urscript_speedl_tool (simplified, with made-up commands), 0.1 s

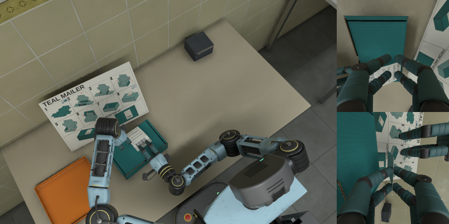R -112 1176 356, -62 17 77, -11 -99 13, 0, tips 18 -5 130, 19 6 130, -19 5 131, -19 -7 131. L -207 1156 380, 6 99 12, -63 -5 78, 5, tips 18 11 131, 19 -11 131, -19 -10 131, -19 11 131. Base. Camera 1331, -1 92 40, 100 1 0

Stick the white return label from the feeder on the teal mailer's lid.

right: speedl(in_tool([0.002, -0.072, 0.014, 0.22, 0.04, -0.01]), a=5)
right: rq_move(255)
right: set_thumb([0.000, 0.000, 0.000])
right: set_index([0.000, 0.000, 0.000])
right: set_middle([0.000, 0.000, 0.000])
right: set_ring([0.000, 0.000, 0.000])
left: speedl(in_tool([-0.095, 0.002, 0.054, 0.00, 0.00, 0.00]), a=5)
left: rq_move(243)
left: set_thumb([0.000, 0.000, 0.000])
left: set_index([0.000, 0.000, 0.000])
left: set_middle([0.000, 0.000, 0.000])
left: set_ring([0.000, 0.000, 0.000])
set_base([0.000, 0.000, 0.00])
